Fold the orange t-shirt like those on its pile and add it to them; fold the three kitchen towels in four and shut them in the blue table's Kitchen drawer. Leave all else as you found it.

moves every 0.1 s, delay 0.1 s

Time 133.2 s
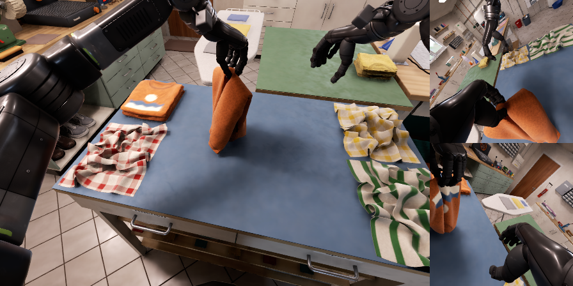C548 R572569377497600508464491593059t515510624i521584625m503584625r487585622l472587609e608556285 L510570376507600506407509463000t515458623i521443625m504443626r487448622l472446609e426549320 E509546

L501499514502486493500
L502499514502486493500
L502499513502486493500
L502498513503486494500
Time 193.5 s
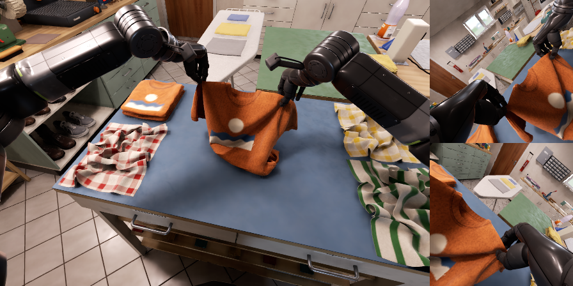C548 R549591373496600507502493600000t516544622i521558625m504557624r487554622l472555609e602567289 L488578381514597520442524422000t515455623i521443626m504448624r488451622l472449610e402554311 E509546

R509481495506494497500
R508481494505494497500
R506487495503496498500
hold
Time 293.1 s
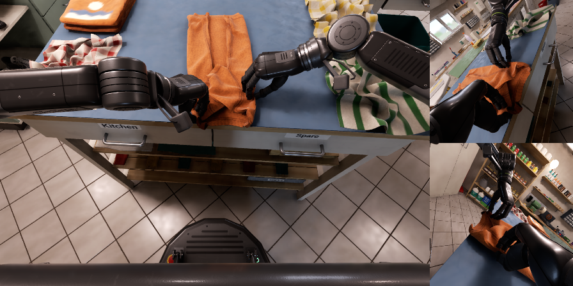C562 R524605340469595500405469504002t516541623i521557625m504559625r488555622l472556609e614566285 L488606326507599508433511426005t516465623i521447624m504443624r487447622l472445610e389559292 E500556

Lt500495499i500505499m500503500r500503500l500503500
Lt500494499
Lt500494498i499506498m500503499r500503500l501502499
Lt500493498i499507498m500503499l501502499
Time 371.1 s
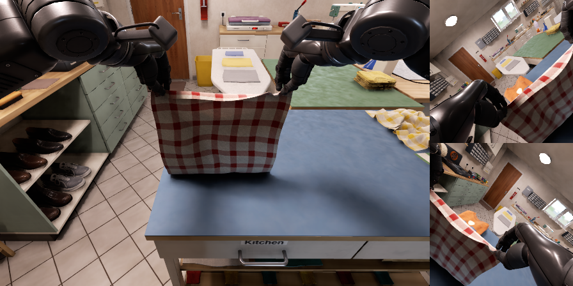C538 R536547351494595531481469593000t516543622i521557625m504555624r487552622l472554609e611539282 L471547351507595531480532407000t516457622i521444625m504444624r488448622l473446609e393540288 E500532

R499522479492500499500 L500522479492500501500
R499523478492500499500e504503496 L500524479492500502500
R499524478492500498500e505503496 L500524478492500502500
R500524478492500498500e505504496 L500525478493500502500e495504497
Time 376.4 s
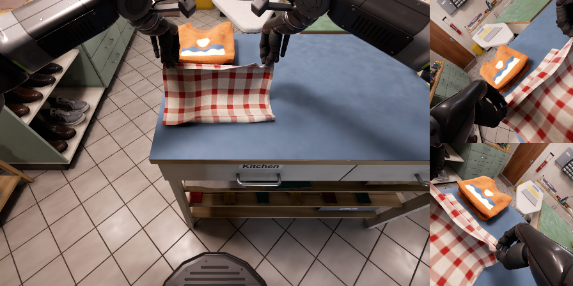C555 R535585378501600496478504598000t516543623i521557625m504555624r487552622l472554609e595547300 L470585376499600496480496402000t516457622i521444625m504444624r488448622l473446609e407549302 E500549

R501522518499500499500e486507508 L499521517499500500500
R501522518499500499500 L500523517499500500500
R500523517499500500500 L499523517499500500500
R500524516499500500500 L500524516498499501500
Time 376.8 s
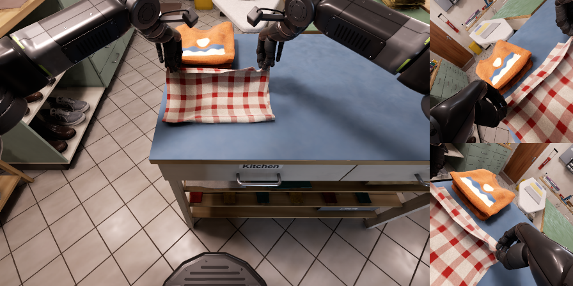C555 R535594385502600494478506597000t516543623i521557625m504555624r487552622l472554609e590550302 L470594383499600494480494402000t516457622i521444625m504444624r488448622l473446609e412553304 E500549

R501525516499500500500 L500525516
R501526516 L501526516499500500500
R501525515499500499500 L501525515499500500500
R500516509 L500516509
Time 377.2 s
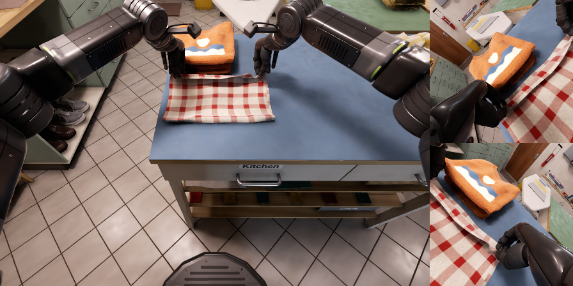C555 R536604391502600492478508597000t516543623i521557625m504555624r487552622l472554609e583555305 L470604390499600491481491402000t516457622i521444625m504444624r488448622l473446609e419558306 E500549

hold
hold
Li500507498
hold
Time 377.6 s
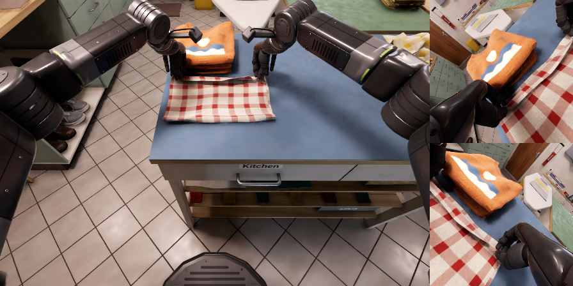C555 R536606392502600492478509597000t516543623i521557625m504556624r487552622l472554609e582556306 L470605391498600492481492402000t516457622i521444625m504444624r488448622l473446609e420558307 E500549

R500499499501500500500t500504499i499495499m500499500 L499501499501500500500t500495499i500506498
R500499499503500501500t500503499i499496499 L499500498502500500500t500496499i499505498l500501500e496498499
R500499498504500501500t500502499r500501500l500501500 L499500497503500499500t500497499i499504498l499500500
R500498497504500501500t500498500i500499499m500501500r500503500l500503500 L499499497504500499500t500502500i499502499m500499500r500497500l500497500
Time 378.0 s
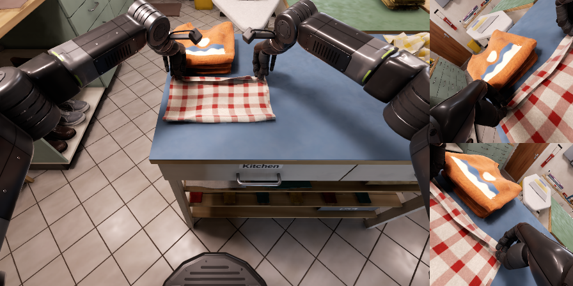C555 R536606392501600495478505597000t515542623i521556625m504556625r487552622l472554609e584557305 L470605391499600495481495402000t516457623i521443625m504444624r488448622l472446609e418558306 E500549

R501498497504500501500t500492501i500503500m500504500r500508500l500506500 L499499497504500499500t499508502i500497500m500496501r500492500l499492500
R500498497505500501500t500491502i500505501m500505501r500508500l500507500 L500498497504500499500t499509502i500496500m500495501r500492500l500495499
R500498497505499501500t500491501i500506501m500506500r500508500l500508500 L500498496504500499500t500510502i500493501m500493501r500492500l500494500
R500497496505499501500i500504500m500504500r500505500l500506500 L500498496505500499500t500506500i500495500r500495500l501494500
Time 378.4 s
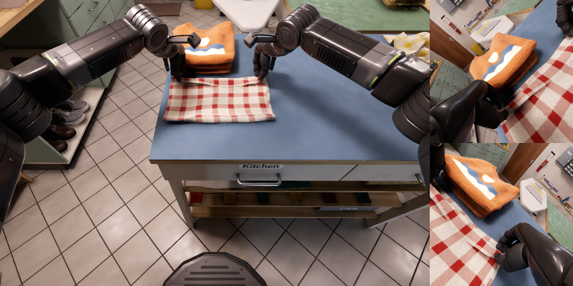C555 R536606392500600501478499597012t515534624i521561626m504561625r487561622l472562609e587557303 L470605390500600500481500402012t515466624i521440625m504439625r488439621l472440609e414559305 E500549

R500497496504500501500t500495500i500504500m500504500r500505500l500506500e508499496 L500498496505500499500t500505500i500496500m500496500r500496500l500494500
R500497496504500501500i500504500m500503500e507498496 L500497496505500499500t500503500i500497500r500496500l500495500
R499496497505500501500t500496500i500504500m500504500r500504500l500504500 L500496496504500499500t500504500i500496500m500497500r500496500l500495500
R500495496505500502500t500497500 L500494496505500499500
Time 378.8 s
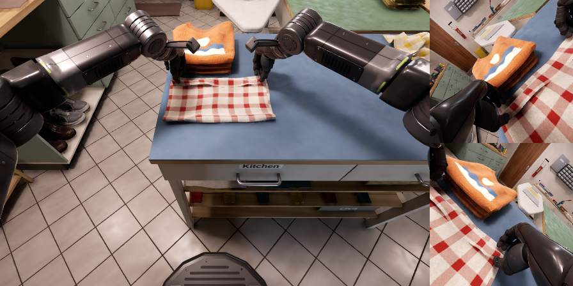C555 R536605391499600507477493597021t515529624i521565625m504565625r487566622l472568609e591557302 L470605390501600507481507402021t515471624i521435625m504435625r488434621l472432609e411560304 E500549

R500493495505500502500t500496500i500503500m500504500r500503500l501503500 L500493495505500499500t500504500i500497500m500496500r500497500l500496500
R500489495505500501500 L499489495505500499500l500498500
R500485494505500501500t500496500i500503500m500503500r500503500l500503500 L500486495505500499500t500503500i500497500m500497500r500497500l500497500
R500483494505500501500 L499483494505500499500
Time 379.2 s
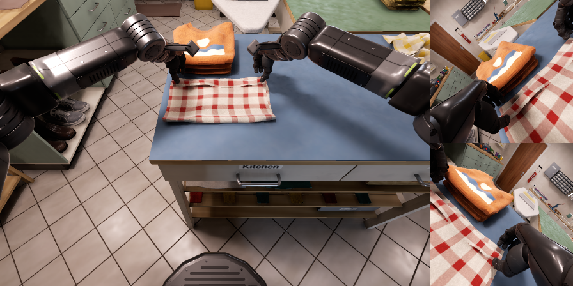C555 R536602390497599514478486596029t515525624i521568625m504569625r487569622l473571609e595557300 L470602389503599513481514403029t515475624i521431625m504431625r488431622l472429609e407559302 E500549

R500481492504500501500i500502500m500502500r500502500l500502500 L500481492504500499500t500502500i500498500m500498500r500498500l500498500
R500479491 L500479491m500499500
R500476489t500499500i500501500r500501500l500502500 L500476490t500502500i500499500m500499500r500499500l500499500
R500472487i500501500 L500472487r500499500
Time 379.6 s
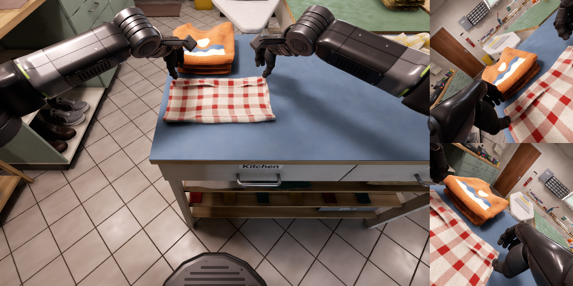C555 R536594387496598517478482596033t515523624i521570625m504571625r487571622l473573609e598554298 L470594386503598517481518403032t515477624i521430625m504429625r488429622l472427609e405557301 E500549

R500468485t500499500i500501500m500501500r500501500e507484496 L500468485i500499500m500499500r500499500l500499500e493483497
R499464483i500501500e507481495 L500464482r500499500
R500470485 L500470485
R500483491 L500483491
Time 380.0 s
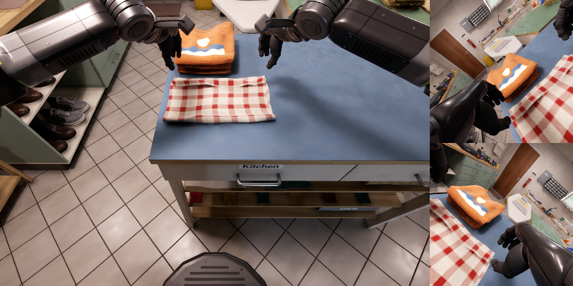C555 R536582382496598517478482596034t515522624i521572625m504572625r487572622l472574609e601548296 L470582380503598517481518403034t515478624i521429625m504428625r487428622l472426609e402551300 E500549

R500496497 L499495497
hold
L500499500
hold
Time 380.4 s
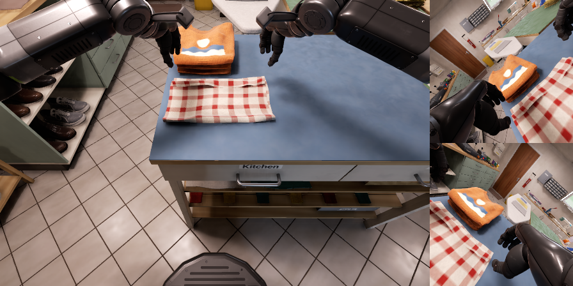C555 R536581381496599517478483596034t515522624i521572625m504572625r487572622l472574609e601548296 L470581380503599517481517403034t515478624i521429625m504428625r487428622l472426609e402550299 E500549

hold
R500498498
R499498498
hold
hold
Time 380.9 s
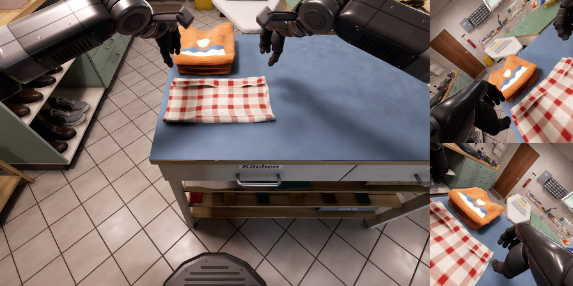C555 R535581381496598517478483596034t515522624i521572625m504572625r487572622l472574609e601548296 L470581380503599517481517403034t515478624i521429625m504428625r487428622l472426609e402550299 E500549

hold
R497499499503500501500t500497500i500503500m500503500r500503500l500503500 L504499499503501499500t500503500i500497500m500498500r500498500l500497500
R494500500506500502500 L508500500506501499500
R493501500507499502500t500495500i500505500m500505500r500505500l500505500 L510501500508501498500t501505500i500495500m500495500r500495500l500495500
R493502500507499502500t500497500i500502500m500502500r500502500l500502500 L510502501508501498500t501502500i500498500m500498500r500498500l500498500
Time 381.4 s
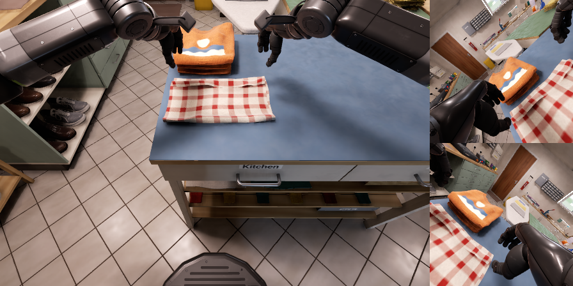C555 R534581381494597523478477595041t515519624i521575625m504575625r487575622l472577610e602549296 L473581380505597523481523405040t515481624i521425625m504426626r487425622l472423609e402552299 E500549

R493502500507499502500t500494500i500505500m500505500r500505500l500505500 L509502500507502498500t500506500i500495500m500494500r500494500l500495500
R493502501508499502500t500497500i500502500m500502500r500502500l500502500 L508502501507502498500t500502500i500498500m500498500r500498500l500498500
R494503501508499502500t501494500i500506500m500506500r500506500l500506500 L508503500507501498500t500507500i500494500m500493500r500493500l500495500
R494504501507499502500t501498500i500502500m500502500r500502500l500502500 L508503501508501498500t500502500i500498500m500499500r500499500l500499500
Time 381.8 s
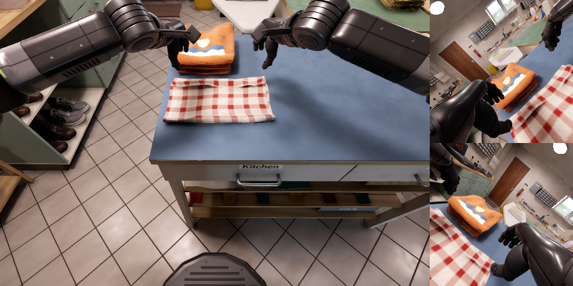C555 R531582382492594532477467592050t515514624i521579625m504580625r487580622l472582610e603553295 L476582381508594532479533408049t515485624i521421625m504421626r487420622l472418609e401555299 E500549

R494504501507499502500t500494500i500506500m500506500r500507500l501504500 L508504500508501498500t500507500i500494500m500494500r500494500l500494500
R494504501507499502500t500498500i500502500m500502500r500502500 L507504501507502498500t500502500i500498500m500499500r500499500l500498500
R495504501508499502500t500493500i500507500m500507500r500507500l501504500 L506504501507502498500t500507500i500493500m500493500r500493500l500493499
R495504501508499502500t500498500i500502500m500502500r500501500l500502500 L506504501507502499500t500502500i500498500m500498500r500498500l500499500
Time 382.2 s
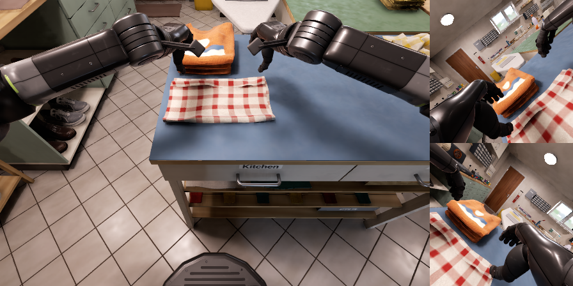C555 R529584384489591541477458588060t515510624i521584625m504585625r487585622l473587610e603557294 L479584382511591541478542412059t515491624i521416625m504416626r487416622l472413609e401559299 E500549

R496504501508500502500t500493500i500506500m500506500r500506500l500504499 L506505501508501498500t500506500i500494500m500493500r500493500l500494499
R496505501507500502500t500498500i500502500m500502500r500502500 L506505501508501498500t500502500i500498500m500498500r500498500l500498500
R496506501507499502500t500493500i500507500m500507500r500507500l499507497e501510499 L504505501508501498500t500507500i500493500m500493500r500493500l500494498
R496506501507499502500t500498500i500502500m500502500r500502500l500503499 L504505501507502498500t500503500i500498500m500498500r500498500l500499499e500510499
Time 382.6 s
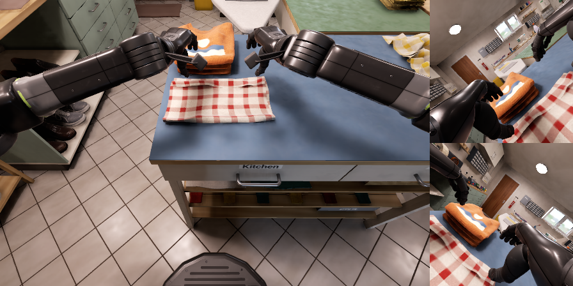C555 R527586385486586549478449583071t515504624i521590626m504590625r487590622l473591608e603561294 L482586383514586550478552417070t515496624i521410626m504411626r487410622l472408608e401564298 E500549

R497506501508499501500t500493500i500507500m500506500r500507500l500506498 L503506501507501498500t500507500i500493500m500493500r500493500l500495498e499510498
R498505501508499502500t500497500i500502500m500502500r501502500l500502500 L504505501507501498500t500503500i500497500m500497500r500497500l500497499
R498506501507499502500t500493500i500507500m500507500r501507500l500505498 L503507501508501498500t500507500i500493500m500493500r500493500l500495498
R499506502507499502500t500498500i500502500m500503500r500502500l500502499 L503507502508502498500t500503500i500497500m500497500r500497500
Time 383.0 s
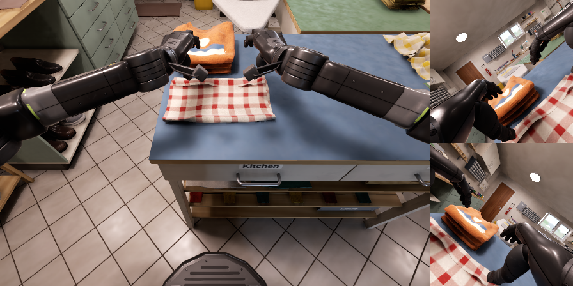C555 R526588386483580558478440577083t515498624i521596626m504595625r488596622l472596606e604566292 L483588384517580557478560423083t515502625i521404626m504404626r487404622l472403606e401568297 E500549

R498506502507499502500t500493500i500504500m500507500r500507500l500506497 L501506502508502498500t500506500i500494500m500493500r500493500l500495497
R499507502507499502500i500504500 L500506502507502498500l500496498
R499508501505500501500 L500508502505501499500
R500508501503500501500 L500509502
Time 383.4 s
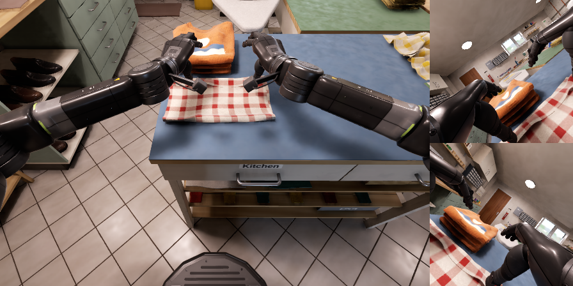C555 R526591387481575564479433571096t515491624i521602625m504602625r488602622l472602604e604572291 L484591386520574564478567429095t515508624i521398625m503398626r487397622l472399604e401574295 E500549

R499510502502500500500 L501510502
R500512503 L500511502501500499500
R500511503502500501500 L499511502502500499500
R500510503 L499510502t500501500
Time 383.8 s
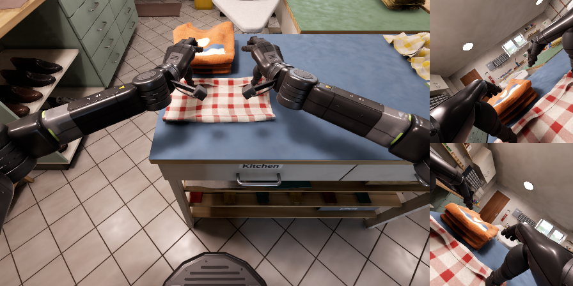C555 R526596388481573565479432570096t515491624i521602625m504602625r488603622l472602604e602576290 L484596387521573565478568430095t515508624i521398626m503398626r487397622l472398604e402578295 E500549

R500507504 L499508503
R500504505501500500500 L500505503501500500500
R501502505 L499502504
R500500505501500500500 L500500505
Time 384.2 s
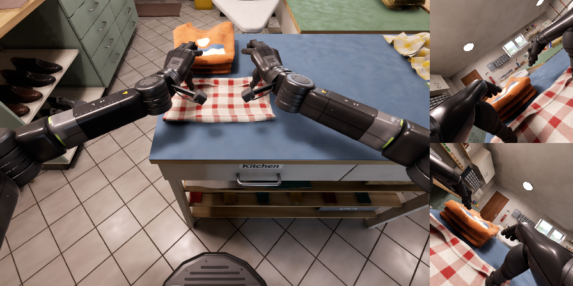C555 R526598390480572566479431569096t515491624i521602625m504602625r488603622l472602604e601579290 L484599389521572566478569431096t515509624i521398626m503398626r487397622l472398604e403580294 E500549

R500499506 L500498506
R499498507 L500498506
R500499508 L500498507e504497504
R500498508 L500498508e505497504
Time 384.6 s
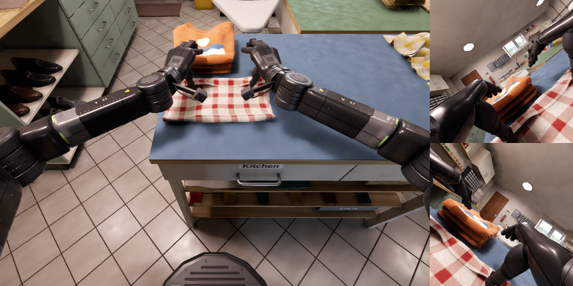C555 R526598393480572567479430569096t515491624i521602625m504602625r488603622l472602604e599579291 L484598391521572566478569431096t515509624i521398626m503398626r487397622l472398604e404579295 E500549

R500499509 L500499508e506497504
R500498510 L500499508e506498503
R500499511 L499499509e506498504
R500498511 L499499510e507499504
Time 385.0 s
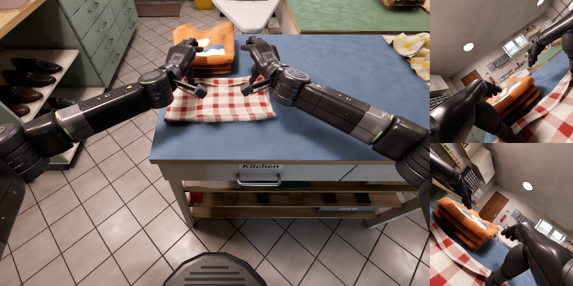C555 R526599398480572567479430569096t515491624i521602625m504602625r488603622l472602604e597578293 L484599395521572566478569431096t515509624i521398626m503398626r487397622l472398604e406579297 E500549

R500499511 L499499511e508499505
R500498512 L500498512e509498505
R500499513 L501498512e509498506
R500498513 L500498512e509498506
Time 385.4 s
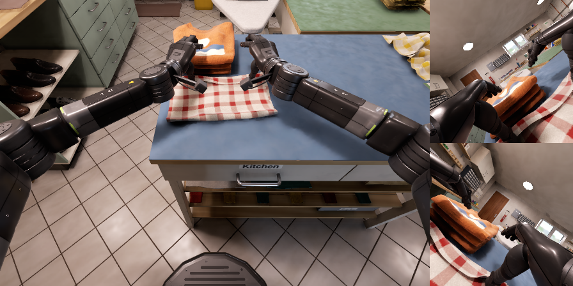C555 R526598403480572567479430569096t515491624i521602625m504602625r488603622l472602604e594577296 L484598400521572566478569431096t515509624i521398626m503398626r487397622l472398604e409578299 E500549

R499499513 L500499513e510498506
R500498513 L500499513e510498505
R500498509 L500498508e508498503
Le504500501
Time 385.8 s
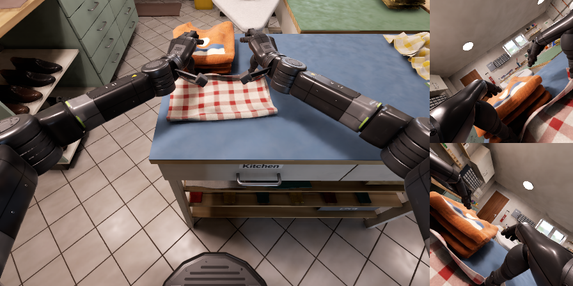C555 R526598408480572567479431569096t515491624i521602625m504602625r488603622l472602604e590576298 L484599405521572566478569431096t515509624i521398626m503398626r487397622l472398604e412577300 E500549

hold
hold
hold
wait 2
R500499500
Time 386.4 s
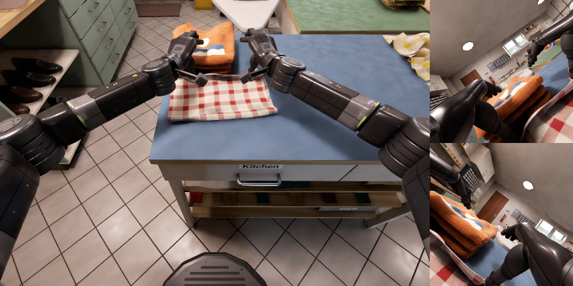C555 R526598408480572567479430569096t515491624i521602625m504602625r488603622l472602604e590576298 L484599405521572566478569431096t515509624i521398626m503398626r487397622l472398604e412577300 E500549

R500500500
hold
hold
hold
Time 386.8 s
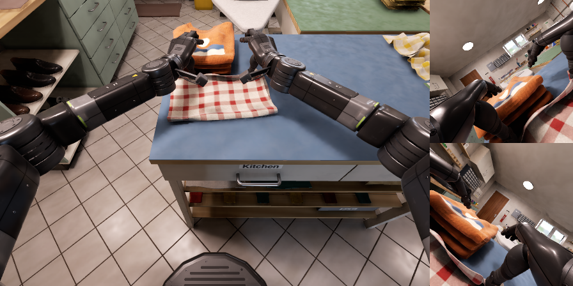C555 R526599408480572567479430569095t515492624i521602625m504602625r488603622l472602604e590577298 L484598405521572566478569431096t515509624i521398626m503398626r487397622l472398604e412577300 E500549

Rt500501500
hold
R500497500r500500499l500499500 L500498499t500498501i500499500r500503500l500502501
R500493502499500500500 L500495499499500500500t500493502i500501500m501501500r500505500l500503502
R499490503498500499500t500503501i500501500r500497500l500498501 L501493498498500500500t500499501i500499500m501499500r500502500l500501501
R499488503497500499500t500501500i500499500m500499500r500499500l500498501 L500491497498500501500t500496501i500501500m500501500r500503500l500502501
R499490501t500502500m501500500r500498500l500499501 L500492496498500501500t500502499i500501500r500499500l500499500
